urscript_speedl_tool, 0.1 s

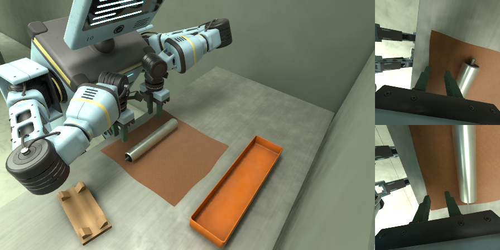R -188 617 650, 0 100 -1, 81 -1 -59, 34. L -81 622 797, 0 100 1, 81 1 -59, 34. Base. Camera 667, 5 64 76, 100 -8 0

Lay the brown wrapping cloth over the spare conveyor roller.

speedl(in_tool([-0.001, -0.005, 0.074, 0.00, 0.00, 0.00]), a=5) # right
rq_move(175) # right
speedl(in_tool([-0.002, 0.001, 0.054, 0.00, 0.00, 0.00]), a=5) # left
rq_move(175) # left
set_base([0.000, 0.000, 0.00])
